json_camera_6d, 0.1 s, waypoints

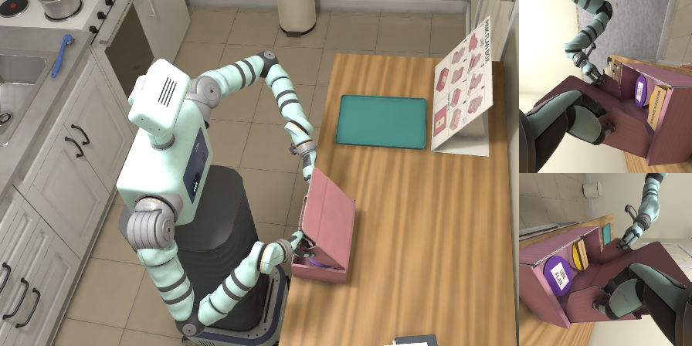R 158 226 1586, 76 45 46, 24 -86 45, 0, tips 14 27 104, 18 36 103, 3 37 104. L 203 44 1705, 68 69 26, 34 -61 72, 0, tips 14 -34 102, 17 -43 104, 4 -45 103. Base. Camera 2454, -13 -57 -81
{"right": {"position": [0.158, 0.226, 1.586], "rotation": [-0.603, 0.233, 0.763, 0.236, -0.861, 0.450], "gripper": 0.000, "thumb": [0.014, 0.027, 0.104], "index": [0.018, 0.036, 0.103], "middle": [0.003, 0.037, 0.104]}, "left": {"position": [0.203, 0.044, 1.705], "rotation": [-0.650, 0.400, 0.647, 0.341, -0.607, 0.718], "gripper": 0.000, "thumb": [0.014, -0.034, 0.102], "index": [0.017, -0.043, 0.104], "middle": [0.004, -0.045, 0.103]}, "base": [0.000, 0.000, 0.000]}

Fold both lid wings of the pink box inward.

{"right": {"position": [0.153, 0.238, 1.607], "rotation": [-0.471, 0.305, 0.828, 0.224, -0.866, 0.447], "gripper": 0.000, "thumb": [0.018, 0.059, 0.087], "index": [0.013, 0.015, 0.089], "middle": [0.005, 0.029, 0.099]}, "left": {"position": [0.199, 0.058, 1.727], "rotation": [-0.522, 0.473, 0.710, 0.382, -0.614, 0.690], "gripper": 0.000, "thumb": [0.016, -0.057, 0.089], "index": [0.016, -0.022, 0.091], "middle": [0.003, -0.041, 0.100]}, "base": [0.000, -0.001, 0.001]}
